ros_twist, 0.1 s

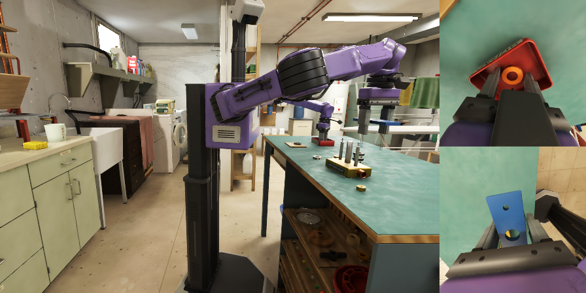R 509 -187 209, 0 0 -100, -92 -40 0, 58. L 489 612 20, 0 0 -100, 44 90 0, 54. Base. Camera 260 -958 307, -28 93 -22, 96 29 0

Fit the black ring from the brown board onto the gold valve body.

right_twist: {linear: {x: 0.000, y: 0.000, z: 0.000}, angular: {x: 0.00, y: 0.00, z: 0.00}}
right_gripper: {position: 0.054}
left_twist: {linear: {x: 0.000, y: -0.001, z: 0.094}, angular: {x: 0.00, y: 0.00, z: 0.00}}
left_gripper: {position: 0.054}
cmd_vel: {linear: {x: 0.000, y: 0.000}, angular: {z: 0.00}}
